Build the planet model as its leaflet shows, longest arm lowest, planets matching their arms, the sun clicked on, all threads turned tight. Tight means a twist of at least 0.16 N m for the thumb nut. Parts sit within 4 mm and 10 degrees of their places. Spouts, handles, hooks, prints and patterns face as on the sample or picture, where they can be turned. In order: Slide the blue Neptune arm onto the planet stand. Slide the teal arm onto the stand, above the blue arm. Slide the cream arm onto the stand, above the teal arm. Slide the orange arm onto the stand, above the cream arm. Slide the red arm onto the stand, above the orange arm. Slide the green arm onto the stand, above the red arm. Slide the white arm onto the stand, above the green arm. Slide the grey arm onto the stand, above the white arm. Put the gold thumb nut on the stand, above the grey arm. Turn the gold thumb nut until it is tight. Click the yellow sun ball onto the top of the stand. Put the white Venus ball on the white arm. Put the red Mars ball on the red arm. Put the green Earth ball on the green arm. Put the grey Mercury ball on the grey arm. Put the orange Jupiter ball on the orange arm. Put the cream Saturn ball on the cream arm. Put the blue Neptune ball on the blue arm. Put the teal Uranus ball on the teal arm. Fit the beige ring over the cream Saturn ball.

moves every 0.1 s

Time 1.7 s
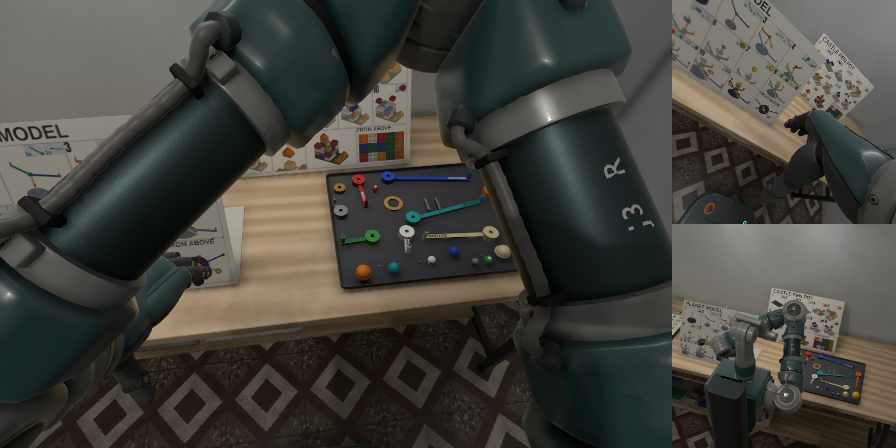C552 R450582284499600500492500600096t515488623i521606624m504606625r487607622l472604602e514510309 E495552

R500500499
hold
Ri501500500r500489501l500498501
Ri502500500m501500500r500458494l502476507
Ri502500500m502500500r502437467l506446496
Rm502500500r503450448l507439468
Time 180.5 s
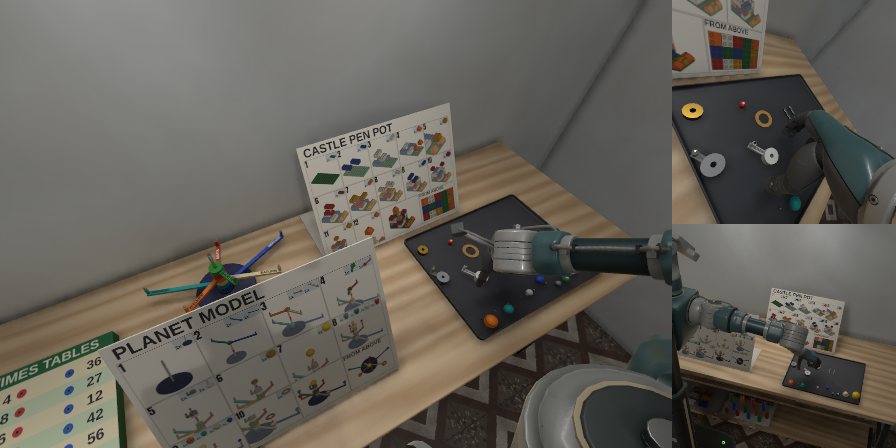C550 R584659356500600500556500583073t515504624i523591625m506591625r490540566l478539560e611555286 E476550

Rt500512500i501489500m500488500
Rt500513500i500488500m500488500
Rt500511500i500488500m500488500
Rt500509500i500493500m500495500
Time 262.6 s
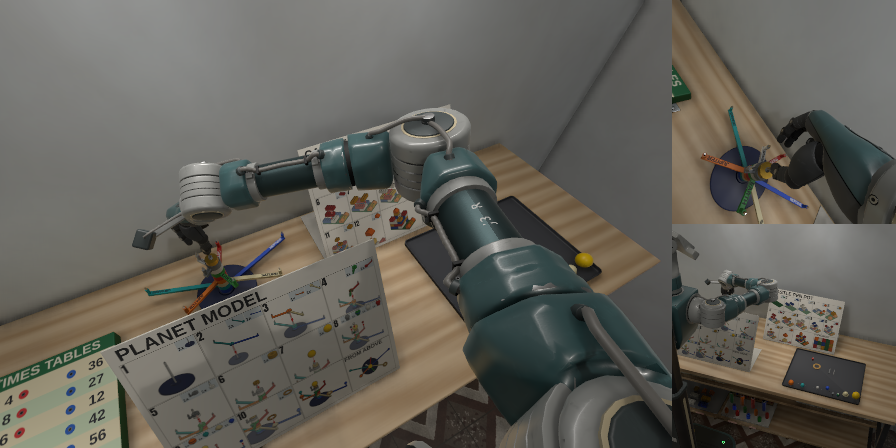C550 R424630353500600500422500563033t515523624i524570625m507571625r490541566l479539560e527565336 E476550

R475503522e473500497
R483510515
R491517507
R497523501
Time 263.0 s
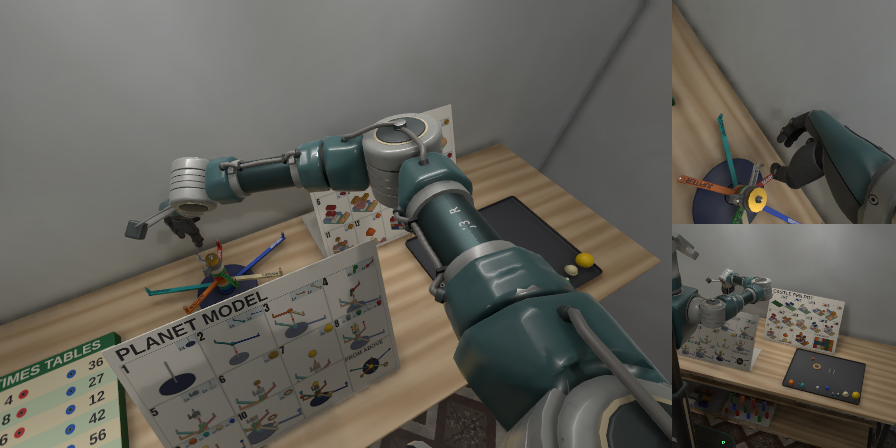C550 R419635359500600500422500562033t515523624i524570625m507571625r490541566l479539560e520566335 E476550

R499522500501500500500
R499515498
R497507496
R497501495
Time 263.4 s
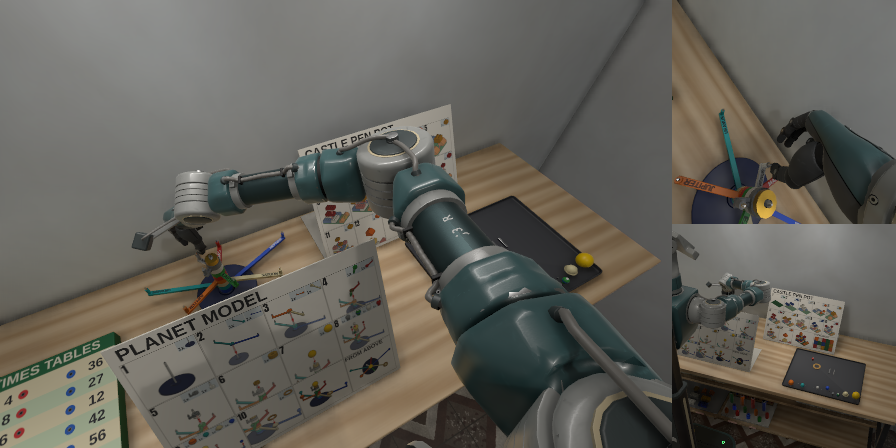C550 R418640359500600500422500562033t515523624i524570625m507571625r490541566l479539560e518570334 E476550

R497500495
R497499495
R496500494
R496499494
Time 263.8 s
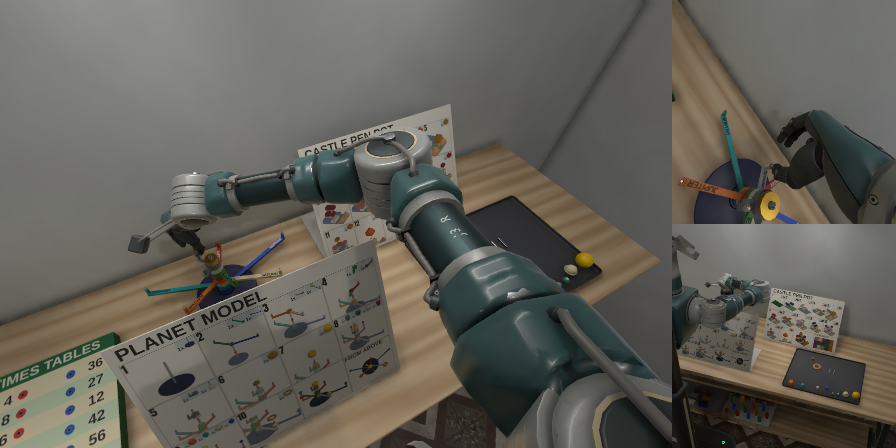C550 R417640358500600500422500562032t512523624i524570625m507571625r490541566l479539560e517570333 E476550

Rt503500501
Rt505500501
Rt506500501
hold
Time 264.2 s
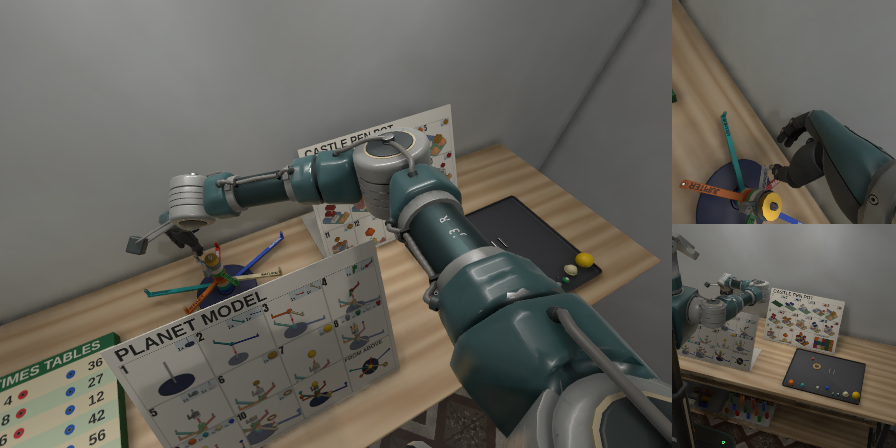C550 R417640357500600500422500562033t512523625i524570625m507571625r490541566l479539560e517570333 E476550

R499500498t506500500
Rt506500500
hold
hold
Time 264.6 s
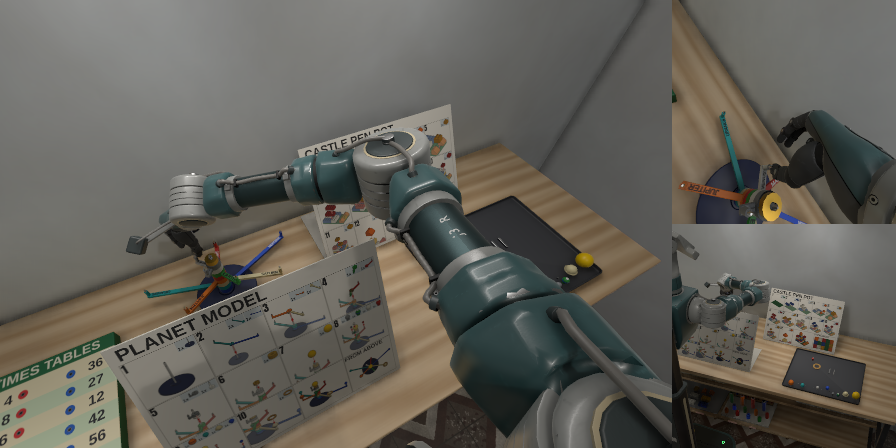C550 R417640357500600500422500562033t515522625i524570625m507571625r490541566l479539560e517570333 E476550

R500493499t505501500
R501485500
R501477499
R503475497e505485503
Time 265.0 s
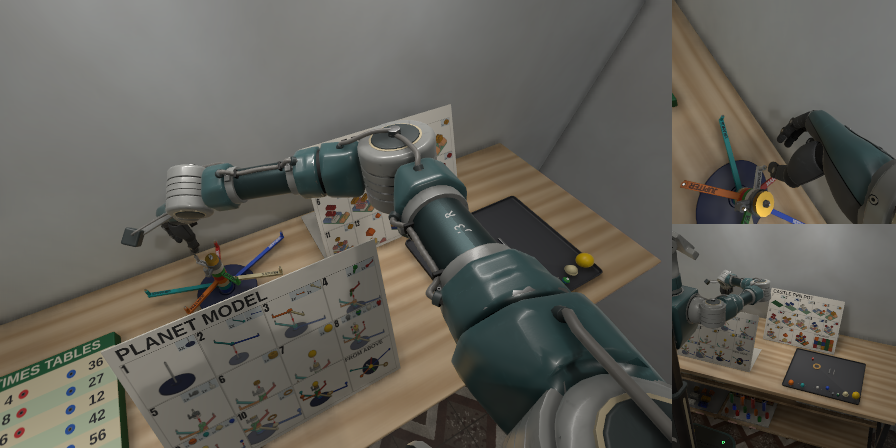C550 R417634357500600500422500562033t519523625i524570625m507571625r490541566l479539560e518568334 E476550

R510480492t498500500e511486504
R519489486t496500500
R527497480
R529499477
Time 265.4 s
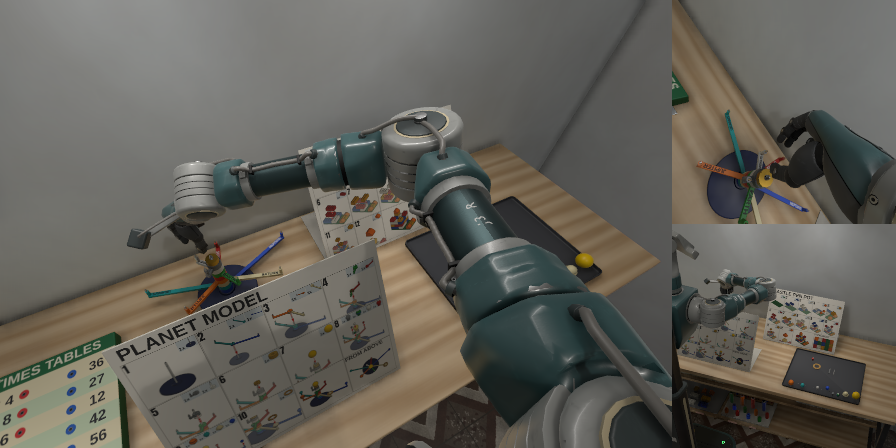C550 R425630352500600501422499562033t516523625i524570625m507571625r490541566l479539560e525564336 E476550

R524506481
R515512487
R506516494
R501517496
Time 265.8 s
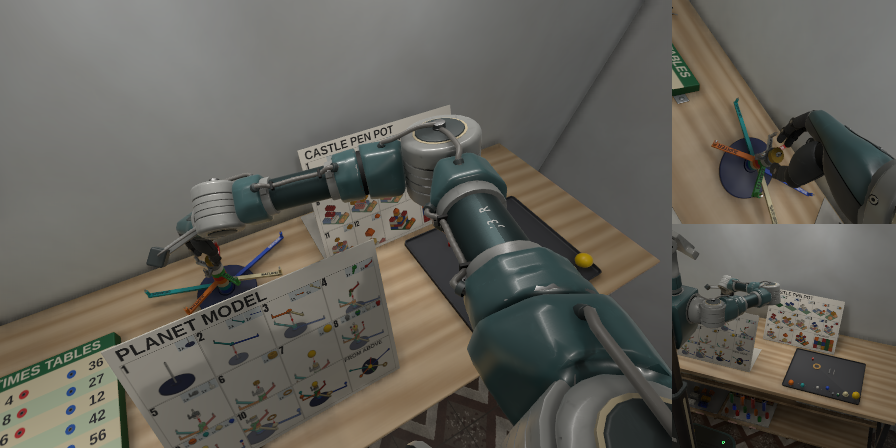C550 R431635348500600500422500562033t515523625i524570625m507571625r490541566l479539560e532567336 E476550

R500512498e498505499
Re498500500
hold
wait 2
R500500500t500503500i500498500m500498500
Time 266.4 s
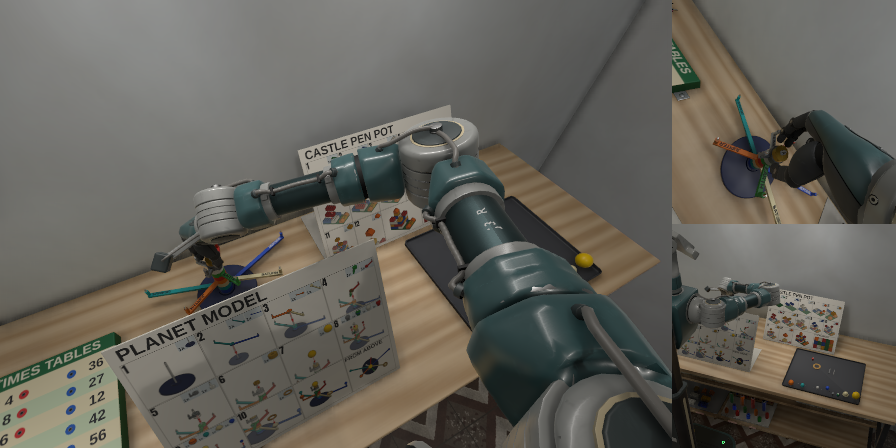C550 R431637348500600500422500562033t515523625i524570625m507571625r490541566l479539560e531568336 E476550

R500501500t500505499
Rt501519495i499492499m499492498r500500498l500500498
Rt500501500i499500500m499500500r500499500l501500500
Rt501513497i499494499m500494499r500500499l500500499
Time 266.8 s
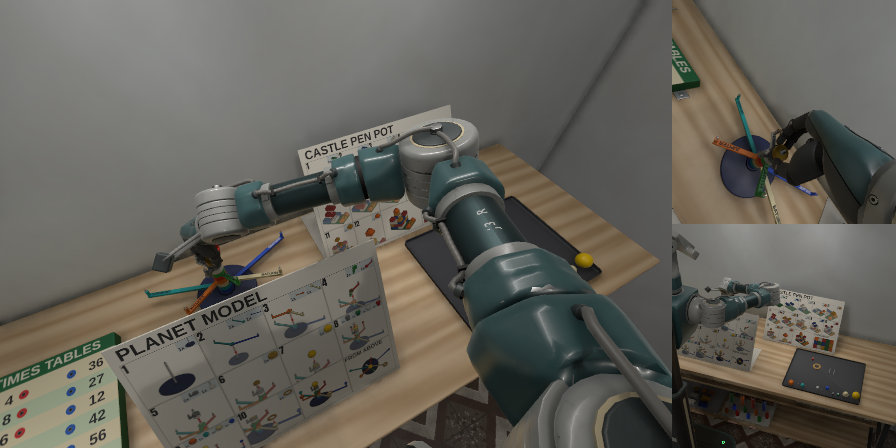C550 R431638348500600500422500562023t516529624i523567625m506567624r490540565l479539559e531568336 E476550

Rt501513496m500495498r500500497l501500497
Rt501514496i500493498m500494498l501500497
Rt502523492i499489497m500490496r500500497
Rt504536483i498482494m499483493r500500497l500500498
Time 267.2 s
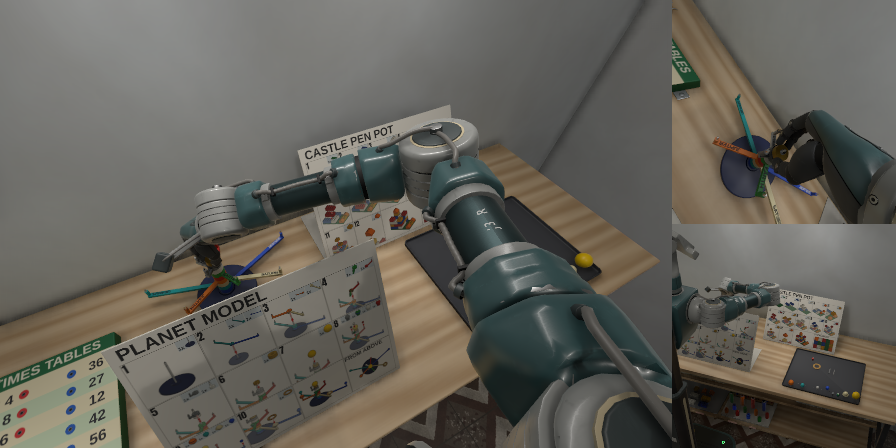C550 R431638348500600500422500562018t516532624i524564625m506565624r490540561l479539556e531568336 E476550

Rt504539480i497481493m499481492l500500498
Rt504540478i497481492m499480491r500500497l500500498
Ri497481493m500480491r500501497l500501498
Rl500501498
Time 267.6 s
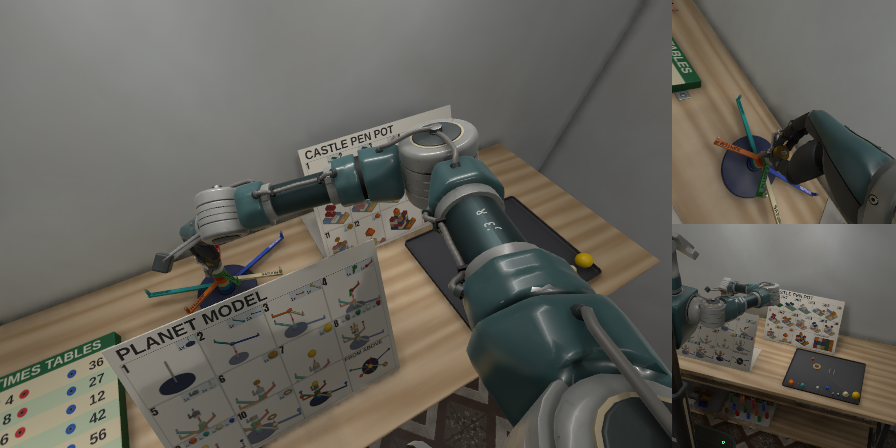C550 R431638348500600500422500562016t516533623i523562624m504565624r490541558l479540553e531568336 E476550

Rt504539479l500501498
R500500501t503536482i498484494m501481492r499501499
R500503501t502533484i498485494m501483492l500501499
R500505501500503500500t501530486i498487495m501484493r500501499
R500505501500517500500t501527488i497489496m500486494r500501499l500501499
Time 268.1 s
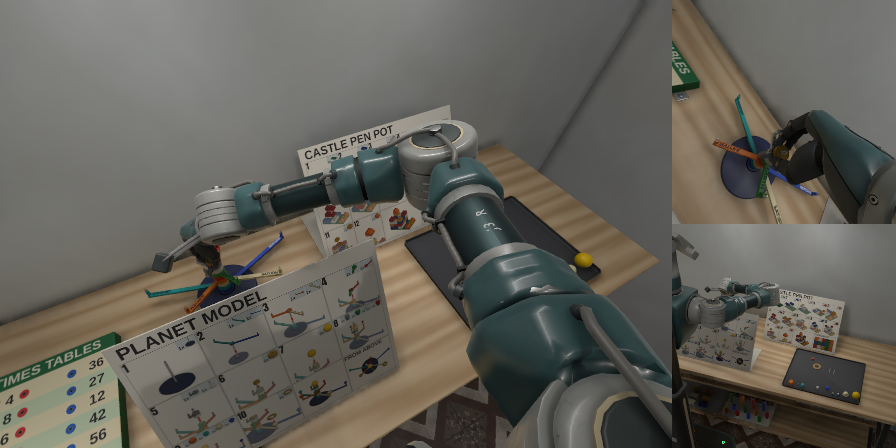C550 R430638348499600500424499564016t517532623i524562624m506565624r490542556l478541551e531569336 E476550

R501505501500529499500t500526490i498491497m500487495
R501504501500525499500e488507498
Rt502529488i498490497m500486495r500501500
Ri498491497
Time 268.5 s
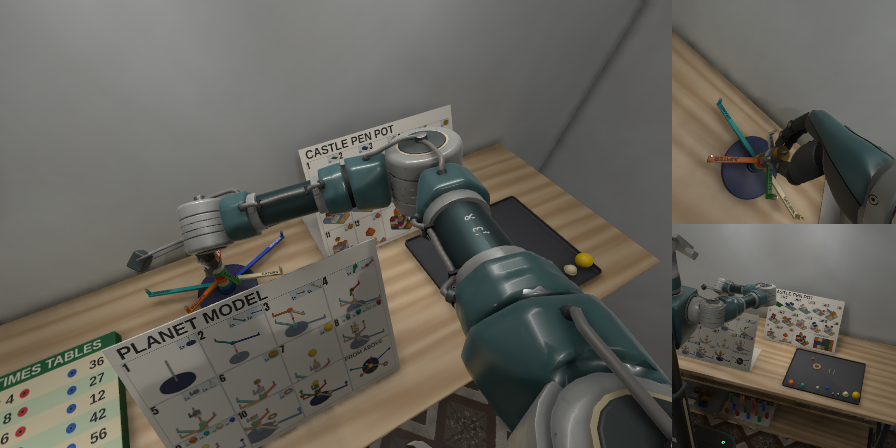C550 R431638348499600500443500582017t514531624i524561624m507565624r490543556l478542551e527571336 E476550

hold
Rt505531487m499485494
R502504501501505499500
R502504501501511499500
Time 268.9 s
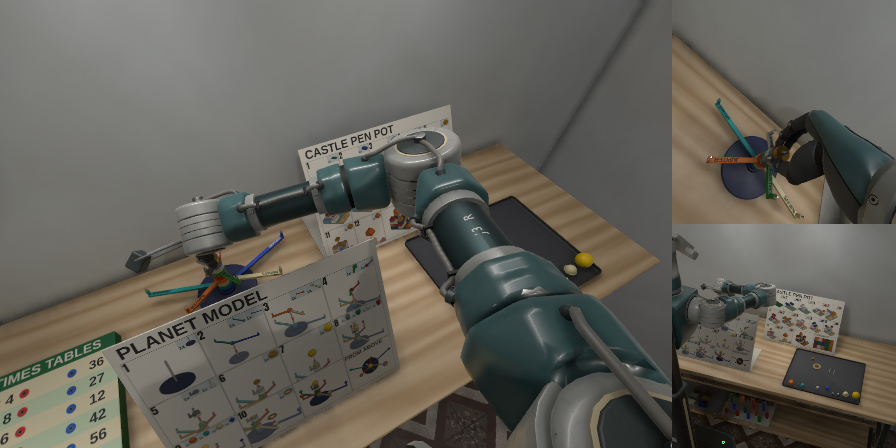C550 R430638348499600501445499584017t515531624i524561624m506565624r490543556l478542551e527571336 E476550

R502504501500513499500
hold
hold
hold
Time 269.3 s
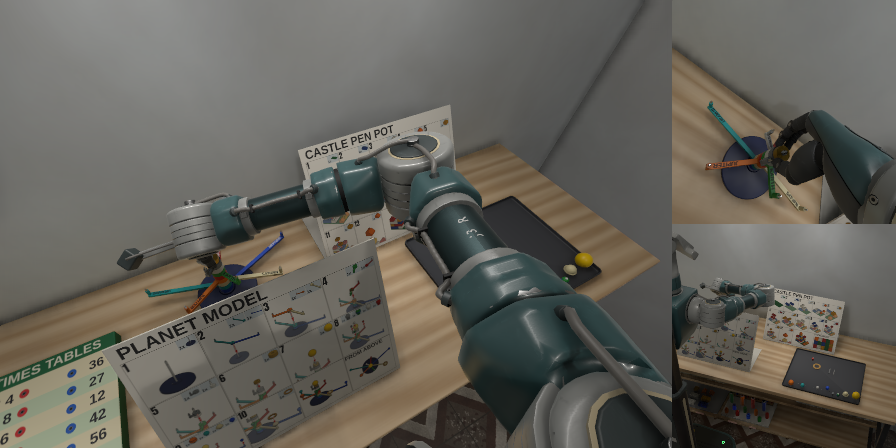C550 R430638348499600500453500588016t515531624i524561624m506565624r490543556l478542551e525572335 E476550

R503504501500507499500
R503504501500512499500
R503504501500510499500
Rt505531486i498490496
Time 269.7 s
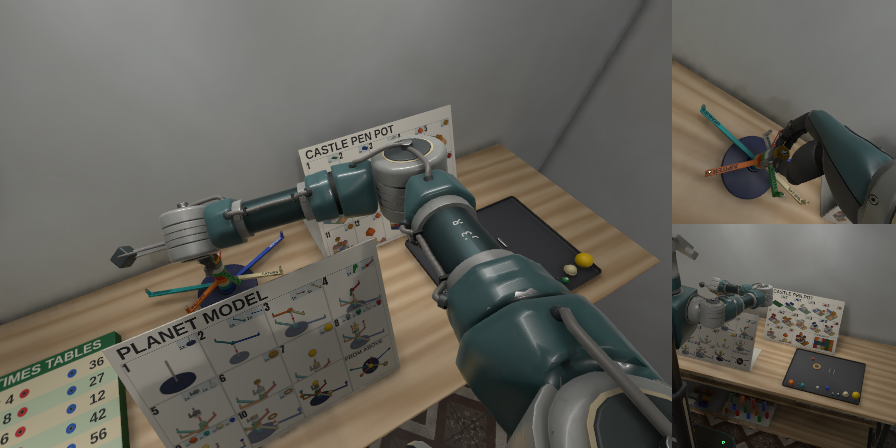C550 R431638348499600500462500593016t515532624i524561624m506565624r490543556l478542551e523573335 E476550

hold
hold
R503504501500507499500t506532485m499484493
R503504501500512499500
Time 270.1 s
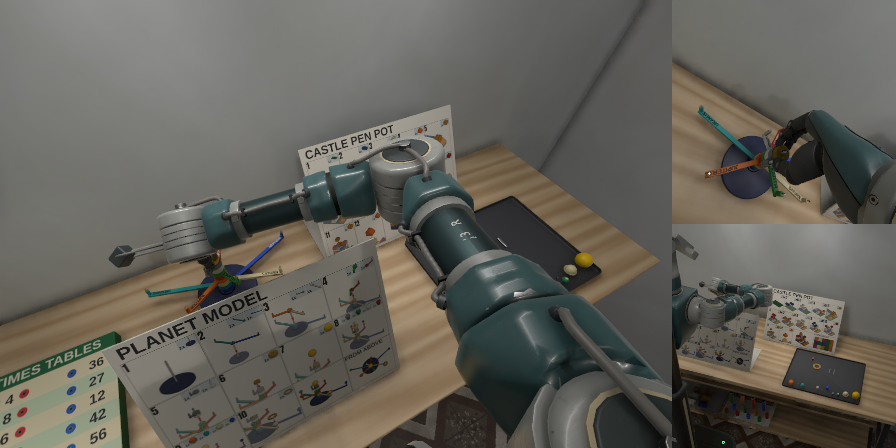C550 R430638348499600500467500594016t516532623i524561624m506565624r490543556l478542551e522573334 E476550

R503504501500511499500t506533485i497488496m499483493
Rt505534484
R503504500
Rt504533485
hold
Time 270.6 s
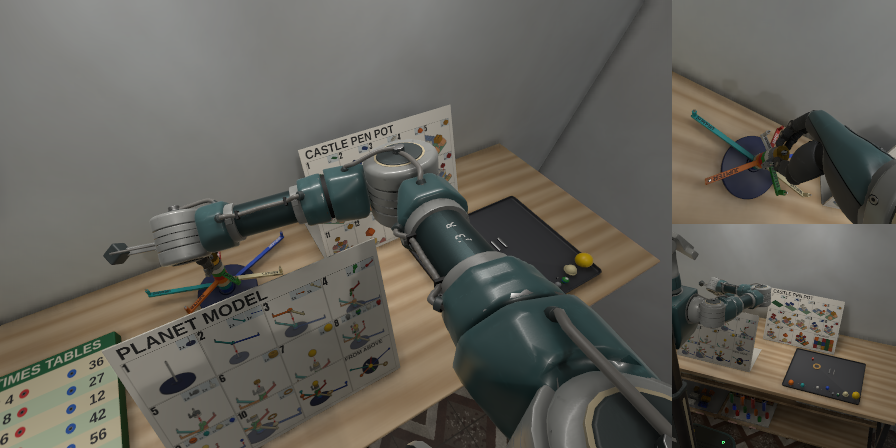C550 R430638348499600500473500596016t516532624i523561624m506565624r490543556l478542551e520574334 E476550

R503504500500503499500
R503504500500508499500t504532485i498489496m499484493
R503504500500509499500
R503504500500507499500
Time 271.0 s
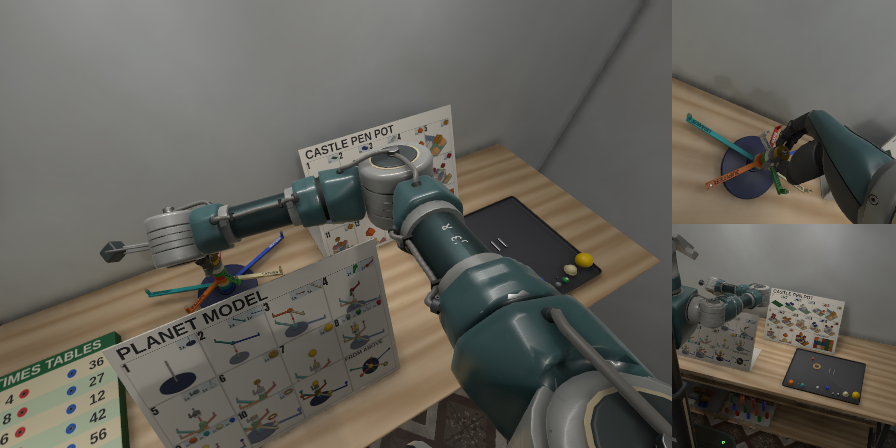C550 R431638348500600500480500598016t515532623i524561624m505565624r490543556l478542551e519575333 E476550

Re499499500
hold
hold
R504504501500498499500t505525490i498491497m501487495
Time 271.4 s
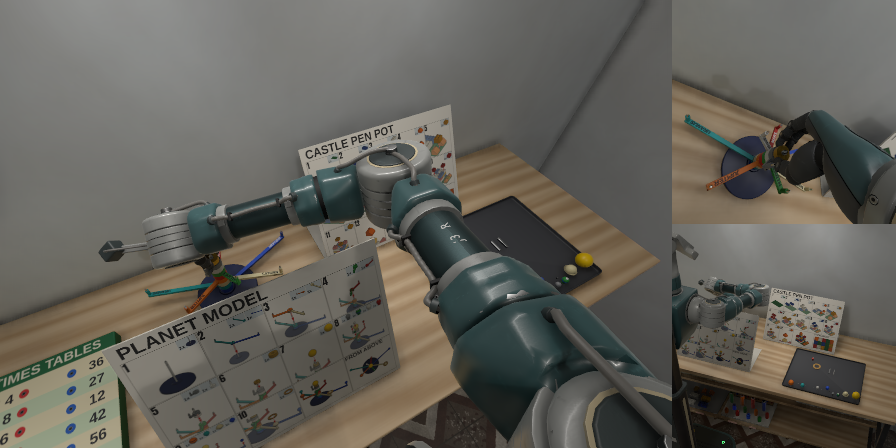C550 R430638348499600500481500598016t515532623i524561624m505565624r490543556l478542551e518574333 E476550

R504503500500495499500t501509497i499497499m500495498
R503502500t500499500i500501500m499500500
R502500500t499499500i500501500m499501500
R502499500t499499500i500502500m500502500
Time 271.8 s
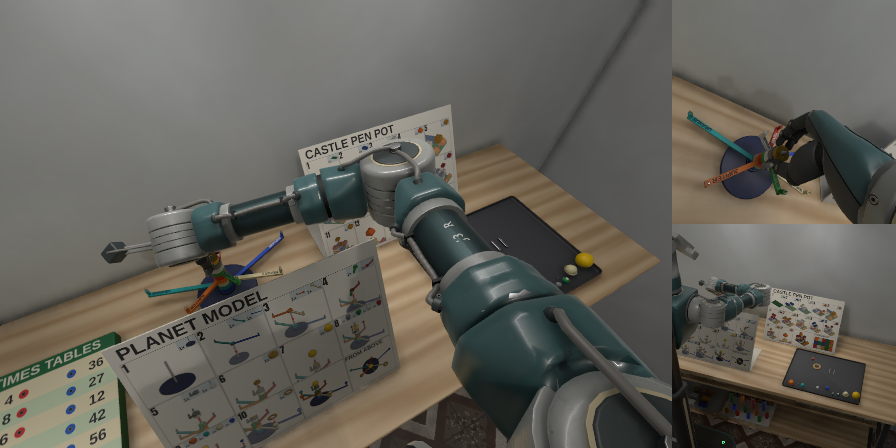C550 R431638348500600500477500597021t516529624i524564625m505566624r490543556l478542551e519574333 E476550

R502498499t499499500i500502500m500503500
Rt499495500i500505500m500505500r500499501l500499501
Rt499494500i500506501m501503501r500500503
Rt500495500r500499504l501498505
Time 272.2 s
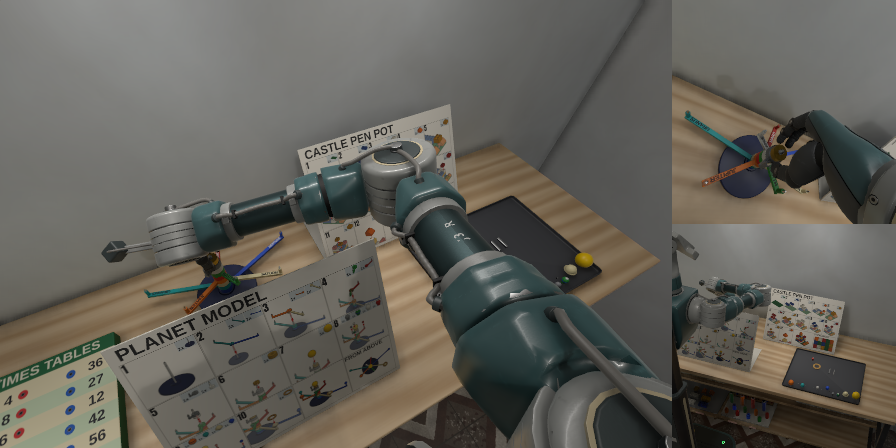C550 R431637348500600500477500597031t515524624i524570625m505571625r490543558l478541552e519573333 E476550

Rt500498500i500502500r500499503l501499504
Rm501500500r500498506l501499506
hold
Rr500499504l500499503
